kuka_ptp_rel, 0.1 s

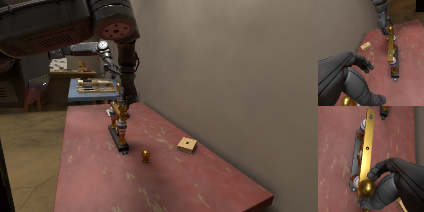R joints 112 17 -113 104 106 -65 17, 415 -9 191, -24 -47 -85, 38 76 -53, 44, tips 13 11 104, 20 68 106, 6 67 105, -8 34 55, -18 33 50. L joints 60 97 -51 112 130 -73 -30, 370 352 277, -22 -20 -95, -66 75 -1, 58, tips 12 -4 104, 20 -74 105, 5 -74 105, -8 -34 56, -18 -33 50. Torso joints 720. Camera 336 -674 386, 33 91 -27, 94 -32 7

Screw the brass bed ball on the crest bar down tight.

R: PTP_REL {A1 -0.86, A2 -0.18, A3 1.11, A4 0.17, A5 0.23, A6 -1.15, A7 -10.83}
L: PTP_REL {A1 0.02, A2 -0.01, A3 0.04, A4 -0.02, A5 0.01, A6 -0.05, A7 0.03}
L: GRIP(58.3)
